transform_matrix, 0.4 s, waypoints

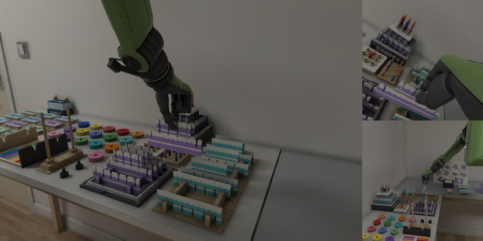R 380 -481 177, 11 -2 -99, 98 -17 11, 0, tips 15 39 124, 16 52 126, 7 44 66, -10 41 59. Base. Camera -161 -729 367, 88 37 -29, 39 -92 0
matrix: 0.168 0.980 0.106 0.380 0.986 -0.167 -0.017 -0.481 0.001 0.107 -0.994 0.177; gripper: 0.000; thumb: 0.015 0.039 0.124; index: 0.016 0.052 0.126; middle: 0.007 0.044 0.066; ring: -0.010 0.041 0.059
base: 0.000 0.000 0.000

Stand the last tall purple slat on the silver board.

matrix: 0.169 0.979 0.111 0.347 0.985 -0.171 0.004 -0.392 0.023 0.109 -0.994 0.167; thumb: 0.016 0.045 0.122; index: 0.017 0.046 0.123; middle: 0.007 0.044 0.067
